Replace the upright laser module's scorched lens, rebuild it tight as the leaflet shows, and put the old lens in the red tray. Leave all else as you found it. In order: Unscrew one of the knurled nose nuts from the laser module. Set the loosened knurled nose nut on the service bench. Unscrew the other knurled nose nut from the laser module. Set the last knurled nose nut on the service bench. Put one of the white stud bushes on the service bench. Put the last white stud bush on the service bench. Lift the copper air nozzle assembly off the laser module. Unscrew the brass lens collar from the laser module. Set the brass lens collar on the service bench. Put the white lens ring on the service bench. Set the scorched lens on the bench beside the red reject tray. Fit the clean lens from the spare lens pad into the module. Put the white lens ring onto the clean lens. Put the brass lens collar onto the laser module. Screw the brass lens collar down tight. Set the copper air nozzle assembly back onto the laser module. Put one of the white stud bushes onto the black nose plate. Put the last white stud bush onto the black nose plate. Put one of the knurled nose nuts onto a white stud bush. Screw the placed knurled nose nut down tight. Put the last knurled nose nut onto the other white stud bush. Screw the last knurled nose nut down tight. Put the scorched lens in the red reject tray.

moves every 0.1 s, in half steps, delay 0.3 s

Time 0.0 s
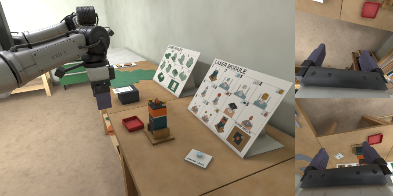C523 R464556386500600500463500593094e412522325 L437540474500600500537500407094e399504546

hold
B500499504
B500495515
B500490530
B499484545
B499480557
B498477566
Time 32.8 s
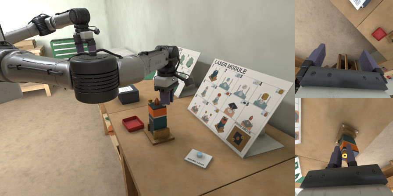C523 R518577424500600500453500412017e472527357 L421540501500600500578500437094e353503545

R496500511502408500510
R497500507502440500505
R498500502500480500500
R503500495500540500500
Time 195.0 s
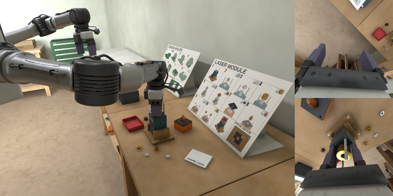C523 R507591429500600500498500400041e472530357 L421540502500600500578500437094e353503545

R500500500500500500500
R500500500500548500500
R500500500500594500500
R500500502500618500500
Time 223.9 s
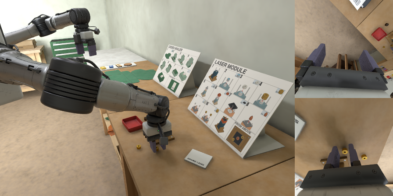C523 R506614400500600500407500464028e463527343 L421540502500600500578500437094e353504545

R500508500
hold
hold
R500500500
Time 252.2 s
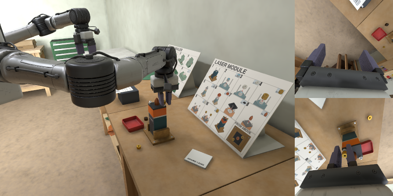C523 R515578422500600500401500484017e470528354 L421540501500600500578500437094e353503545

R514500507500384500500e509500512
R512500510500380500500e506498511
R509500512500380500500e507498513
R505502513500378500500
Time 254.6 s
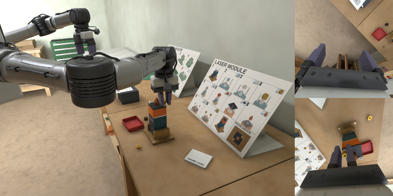C523 R515578422501600500401501484016e470528354 L421540501500600500578500437094e353503545

R514500507500384500500
R512502510500380500500
R509500512500378500500
R505500515500378500500
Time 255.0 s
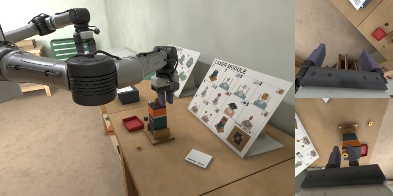C523 R516578423500600500409500459022e471528355 L421540501500600500578500437094e353502545

R503500516500380500500
R501500514502382500500e506498507
R497500513502390500500e506492507
R496498511500408500490e503494505
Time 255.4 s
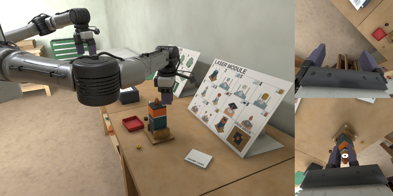C523 R518578426500600500485500401022e472529358 L421540502500600500578500437094e353503546

R495500507500440500500e501502504
R497500503500472500500
R498500500500490500500
hold
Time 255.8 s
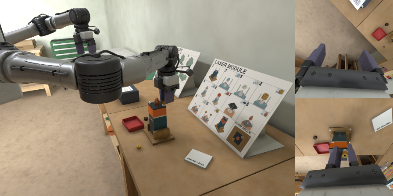C523 R518578428500600500554500416022e473529359 L421540501500600500578500437094e353503545

hold
hold
R500500500500502500493
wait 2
R503500495500548500500
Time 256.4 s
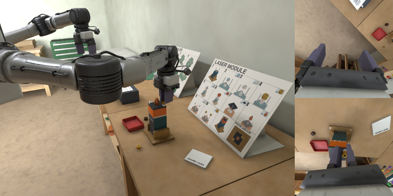C523 R517578428500600500561500421017e473529359 L421540501500600500578500437094e353503545

R506500489500598500500
R505500485500620500500
R501500485500620500500
R497500486500620500500
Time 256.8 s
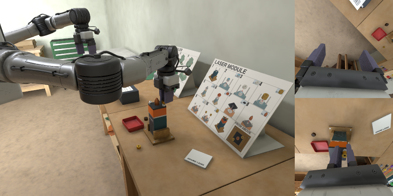C523 R517578428500600500558500418017e473529359 L421540501500600500578500437094e353503545

R495500487500620500500
R491500488500620500500
R490500490500620500500
R488500492500610500500
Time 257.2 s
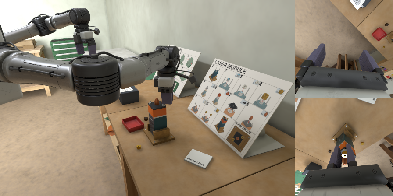C523 R518578425500600500466500406017e472529357 L421540501500600500578500437094e353503545

R489500496500592500510
R493500497500560500505
R498500500500520500500
R504500501500460500500
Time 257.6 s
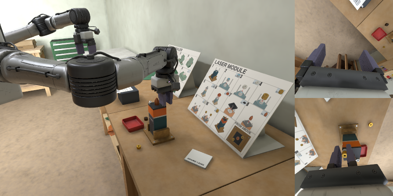C523 R516578423500600500411501455017e470528354 L421540501500600500578500437094e353503545

R511500504500408500500e508498509
R514500507498384500500e509496512
R513498512500380500500
R509500512500380500500
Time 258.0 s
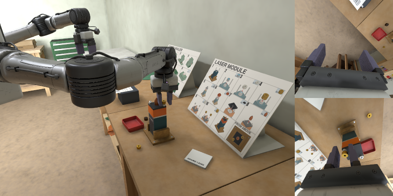C523 R515578422501600500403501477027e470528354 L421540502500600500578500437094e353503545

R505502513500378500500
R503500514500378500500
R501500514500380500500
R497500513500392500500
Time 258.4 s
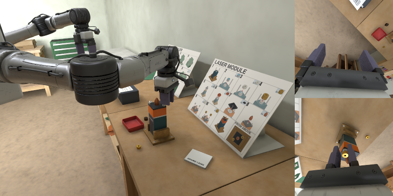C523 R518578424500600500453500412022e472528356 L421540502500600500578500437094e353503545

R496500511500408500490
R498500509500440500500
R498500502500480500500
R501500496500540500500
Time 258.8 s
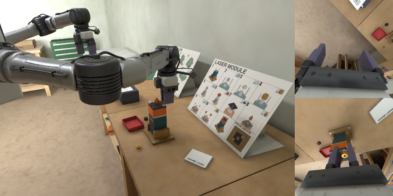C523 R518578427500600500535500406022e473529359 L421540502500600500578500437094e353503545

R504500489500590500500
R503500485500616500500
R501500484500622500494
R497500484500620500500
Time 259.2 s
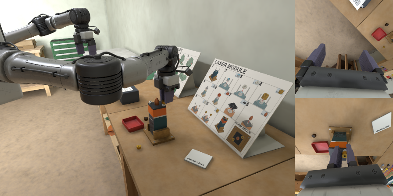C523 R518578428500600500549500413017e473530359 L421540502500600500578500437094e353503545

R493500487500620500500
R489500488500622500500e495492487
R488500490500620500500e495490487
R489500494500608500500e496492491
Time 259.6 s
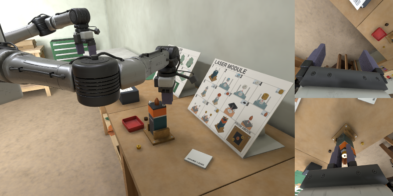C523 R518578425500600500466500406016e472529357 L421540501500600500578500437094e353503545

R489500496500592500510
R492500500500560500506
R498500500500520500500
R505500503500460502500
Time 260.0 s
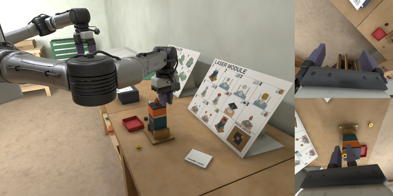C523 R516578422501600500407501463016e470528354 L421540501500600500578500437094e353503545

R511500506500410502500
R514500507500384500500
R512500508500380498500
R508500510500378500500
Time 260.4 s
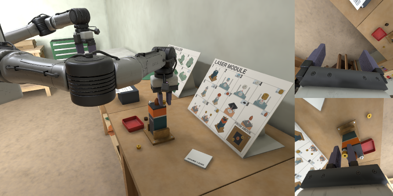C523 R515578422500600500403500477022e470528354 L421540501500600500578500437094e353503545

R505500515500378500500
R503500516500378500500
R501500514500382500500
R499500513500392500500e506496509
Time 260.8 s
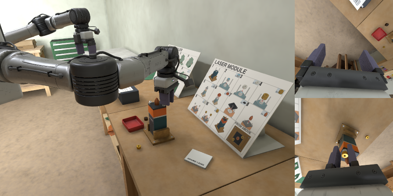C523 R518578424500600500453500412022e472529356 L421540501500600500578500437094e353503545

R496500511500408500487
R497498507502440500500
R498500502500480500500
R501500496500540500500
